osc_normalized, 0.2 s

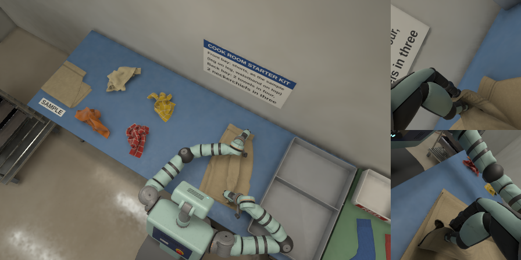R 366 -140 77, 0 0 -100, 14 99 0, 0, tips 11 25 104, 17 37 104, 3 39 105. L 760 -48 58, 35 18 -92, -93 17 -32, 0, tips 14 -24 104, 18 -37 104, 4 -34 103. Base. Camera 132 -111 1707, 28 19 -94, 51 -86 -2

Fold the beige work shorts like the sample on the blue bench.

[-0.006, 0.099, 0.087, -0.002, 0.001, 0.025, 1.00, 0.000, 0.000, 0.000, 0.000, 0.000, 0.000, 0.000, 0.000, 0.000, -0.002, 0.076, 0.060, -0.037, 0.028, -0.014, 1.00, 0.000, 0.000, 0.000, 0.000, 0.000, 0.000, 0.000, 0.000, 0.000, 0.000, 0.000, 0.000]
